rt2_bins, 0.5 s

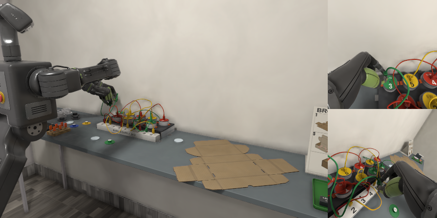R 531 -30 998, 40 -11 -91, 40 -87 28, 1, tips 15 35 124, 16 57 126, 7 45 64, -10 43 56, -22 42 51. L 715 86 975, 17 -51 -84, -97 -25 -5, 0, tips 14 -36 124, 16 -57 126, 7 -45 63, -10 -43 56, -22 -42 51. Base. Camera -522 -1027 1339, 83 49 -26, 51 -86 0

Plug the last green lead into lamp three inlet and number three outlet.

0 164 137 86 176 93 80 255 128 133 126 129 122 125 128 128 128 128 128 128 128 128 128 139 119 87 99 125 132 255 128 132 130 127 124 130 128 128 128 128 128 128 128 128 128 128 128 128
